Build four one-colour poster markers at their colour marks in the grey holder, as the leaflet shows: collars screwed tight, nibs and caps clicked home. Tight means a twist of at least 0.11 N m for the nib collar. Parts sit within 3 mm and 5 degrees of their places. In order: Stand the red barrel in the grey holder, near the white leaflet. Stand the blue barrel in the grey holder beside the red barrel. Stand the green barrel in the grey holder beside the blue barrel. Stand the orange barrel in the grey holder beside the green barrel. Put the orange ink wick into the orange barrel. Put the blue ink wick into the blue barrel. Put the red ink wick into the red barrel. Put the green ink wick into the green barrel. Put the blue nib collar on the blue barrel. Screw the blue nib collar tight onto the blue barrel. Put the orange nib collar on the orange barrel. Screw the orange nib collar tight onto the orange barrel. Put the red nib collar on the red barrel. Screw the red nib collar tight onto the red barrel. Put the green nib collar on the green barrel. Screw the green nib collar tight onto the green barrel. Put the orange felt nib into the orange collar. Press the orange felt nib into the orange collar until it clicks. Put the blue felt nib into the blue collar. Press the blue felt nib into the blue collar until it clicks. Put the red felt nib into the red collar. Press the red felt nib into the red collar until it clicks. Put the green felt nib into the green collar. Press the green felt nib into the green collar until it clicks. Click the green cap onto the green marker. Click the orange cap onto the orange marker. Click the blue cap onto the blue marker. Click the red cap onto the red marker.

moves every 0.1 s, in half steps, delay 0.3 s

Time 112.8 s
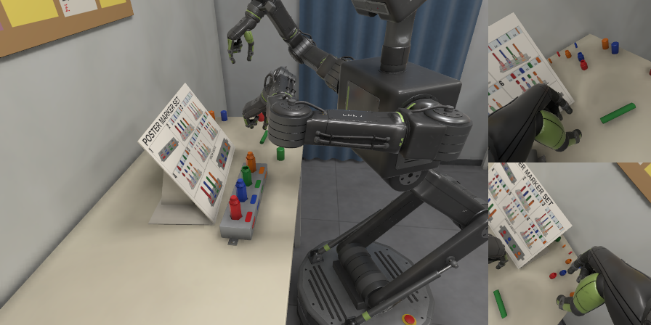C532 R490571545500600501404500471027t515518625i515576626m507544574r490540566l479539560e552576585 L503621509510596527595499470018t515477624i515430625m507457574r490460566l479461560e518574410

L507526520516498497500
hold
hold
L500498497
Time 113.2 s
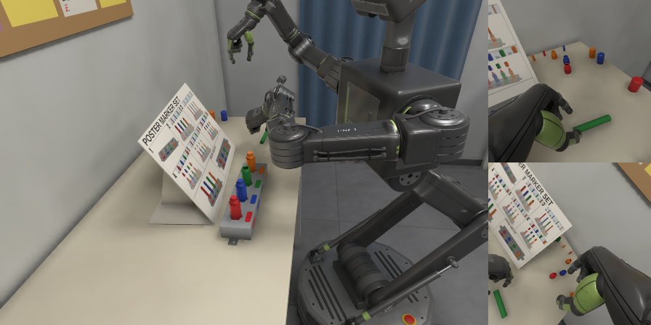C532 R490571545500600501404500471027t515518625i515576626m507544574r490540566l479539560e552577585 L505631521516586548596499470018t515477624i515430625m507457574r490460566l479461560e518591413

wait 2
L502518499
L500540497t500494500i500504500
L500548497e508546504
L500544497e511554501
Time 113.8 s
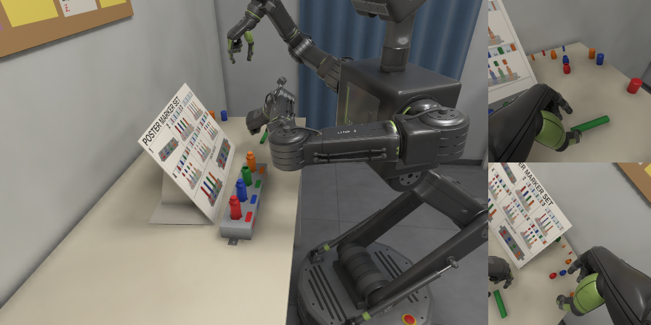C532 R490571545500600501404500471027t515518625i515576626m507544574r490540566l479539560e552577585 L505631521515586548596499471018t515477624i515430625m507457574r490460566l479461560e518592413

L502534499t500495500i500504500e511546504
L502522499t500496500i500504500e508532504
L502508499t500496500i500504500e505516503
Lt499495500i500504500
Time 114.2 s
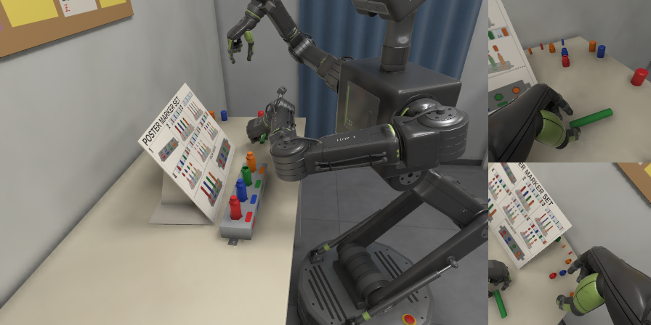C532 R490571545500600501404500471027t515518625i515576626m507544574r490540566l479539560e552576585 L505640521515586548596499471011t515471624i515434625m507457574r490460566l479461560e520600413

Lt499495500i500504500
Lt499495499i500504500
Lt499497499i500501500
Lt500493498i501505499m499500499r500500499l500500499
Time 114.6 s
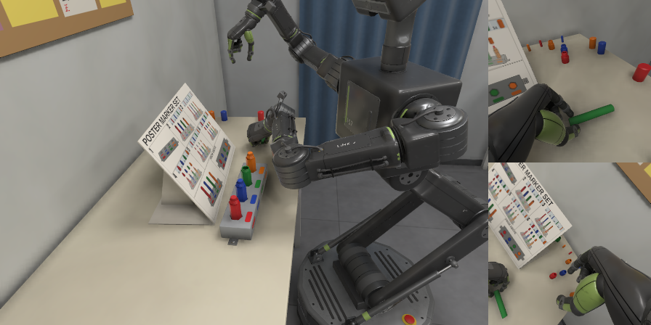C532 R490571545500600501404500471027t515518625i515576626m507544574r490540566l479539560e552576585 L505643521515586549596499471004t516467625i515438625m507457574r490460566l479461560e521604413

Lt500489497i502509497m500500497r500500497l501500497
L500498497t500488496i502511496
L502484499m500500497r500500497
L502464499t500489497i501510497m500500497r500500497l501500497
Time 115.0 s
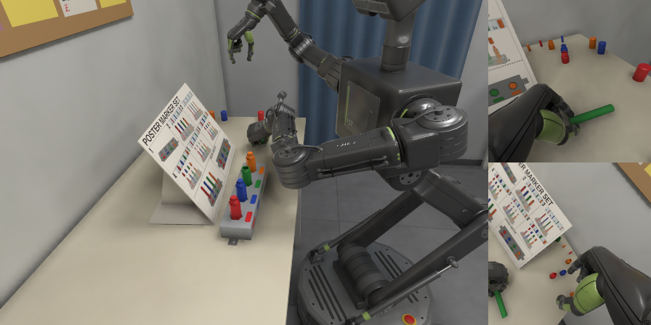C532 R490571545500600501404500471027t515518625i515576626m507544574r490540566l479539560e552576585 L505643521515586548596499471003t516466625i516439626m506457574r490460565l479461559e521604413

L513450497493502504500t500493498i500507498m500500497
L526444491484504506500t500495499i500505499m500500497r500500497
L536436480475506508500t501494498i501506498m500500497r499499498l500499499e491432520
L538432468468506508500m500499498e491404518
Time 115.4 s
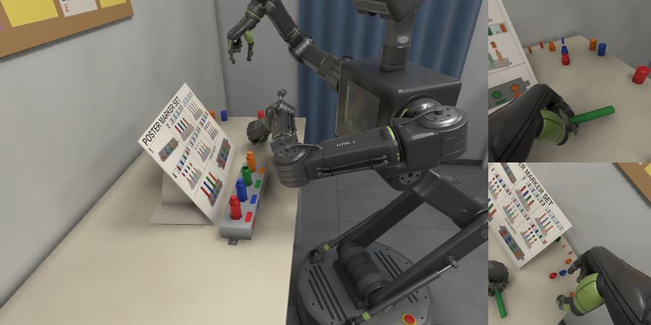C532 R490571545500600501404500471027t515518625i515576626m507544574r490540566l479539560e552576585 L505638521515587548596499471002t515465624i516440625m507457570r491460562l480461556e520601414

L536434459466506510500t501492498i501508498m500499498e497382513
L531436450466506510500t500491498i501508498m500499498r500499498l500499499e506372508
L522440442465506511500t501490497i502510497l500499498e516374500
L516444438466506513500t501489497i502511497m500500498r500499498e523384494
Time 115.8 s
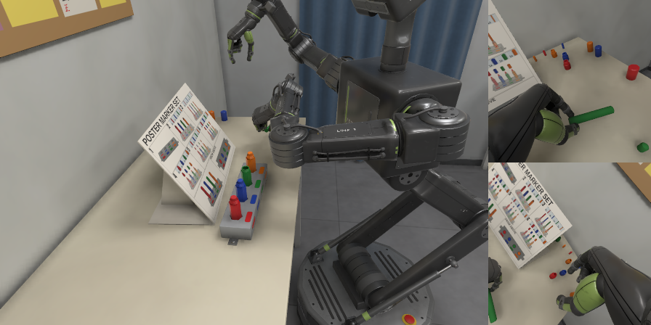C532 R490571545500600501404500471027t515518625i515576626m507544574r490540566l479539560e552577585 L512625515510595529594500467002t516465624i516440625m507456566r490459559l479460554e518581416

L512450433466506513500t501488496i502512496r500499498l500499498e528398490
L508454431465506511500m500500498e531410487
L501458429466506513500r500499499e530426486
L497462427466506513500e524446482
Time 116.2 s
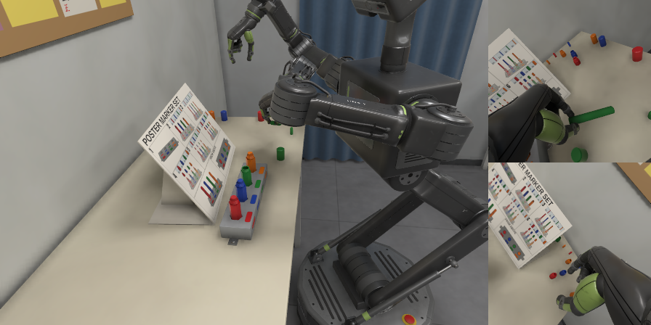C532 R490571545500600501404500471027t515518625i515576626m507544574r490540566l479539560e552576585 L516615504503600507593500463002t515465625i516440626m507455565r490458558l479459552e521561415

L492466425466504513500e520458481
L490468425466504513500e519464479
L487472428467506514500e519468479
L483474426467506514500t501490497i501510497e519470476
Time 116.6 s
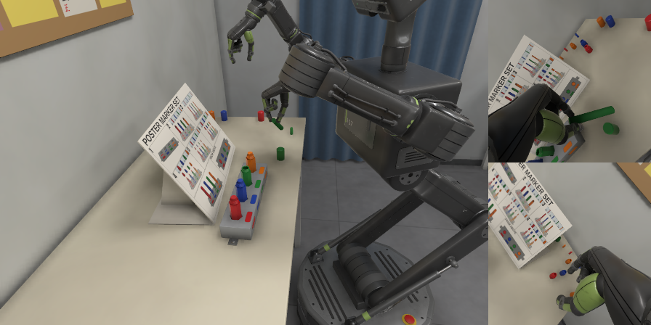C532 R490571545500600501404500471027t515518625i515576626m507544574r490540566l479539560e552576585 L516606487492598482591500459002t515465624i516440625m507455563r490458556l478458551e527545411

L477478426467506514500t501493498i501506498e518474477
L473482427466504515500t501495498i501505498m500500502r500500501l500500501e513480478
L468486430469504516500m500500503r500500502l500501502e506492476
L461488431469506516500r500501502e502498475
